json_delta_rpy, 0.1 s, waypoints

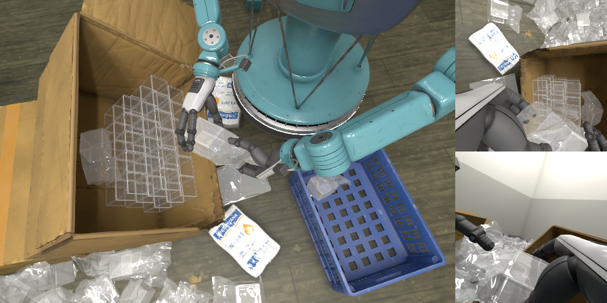R 441 -58 417, 44 45 -78, 89 -10 44, 96, tips 16 -12 123, 21 107 124, 4 107 125. L 438 25 426, 3 -99 -16, -30 -16 94, 49, tips 17 -17 124, 21 -81 127, 3 -81 126. Camera 626 168 1030, -27 -24 -93, -57 82 -4

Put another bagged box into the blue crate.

{"right": {"position": {"x": -16.2, "y": -19.4, "z": 29.1}, "rotation": {"roll": -0.2, "pitch": 0.0, "yaw": -0.3}, "thumb": {"thumb_x": -0.1, "thumb_y": 0.4, "thumb_z": 0.1}, "index": {"index_x": 0.0, "index_y": -0.8, "index_z": 0.4}, "middle": {"middle_x": 0.1, "middle_y": -0.5, "middle_z": -0.6}}, "left": {"position": {"x": -9.1, "y": 59.8, "z": 6.5}, "rotation": {"roll": 6.2, "pitch": -0.7, "yaw": -1.7}, "grip": 0.36, "thumb": {"thumb_x": -2.0, "thumb_y": -26.0, "thumb_z": -7.0}, "index": {"index_x": 0.0, "index_y": 7.6, "index_z": -0.6}, "middle": {"middle_x": 1.1, "middle_y": 18.4, "middle_z": -4.2}}}
